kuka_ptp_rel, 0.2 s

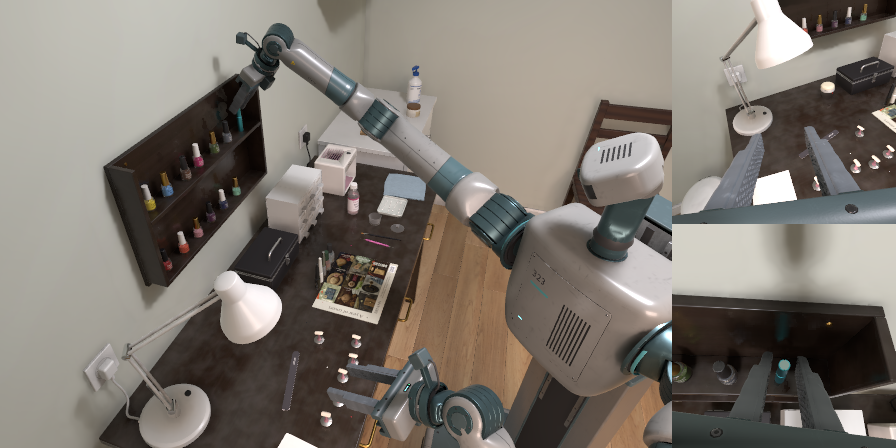R joints 141 76 -101 55 -119 93 18, 483 -930 520, 38 -47 -80, -78 -62 0, 29. L joints 67 29 -57 130 -124 66 32, 556 -77 333, 41 -77 -48, -88 -48 1, 51. Torso joints 667. Camera 788 361 1094, -34 -71 -62, -90 44 0

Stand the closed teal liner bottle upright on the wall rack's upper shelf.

R: PTP_REL {A1 2.38, A2 0.76, A3 0.98, A4 3.90, A5 -1.34, A6 3.90, A7 1.21}
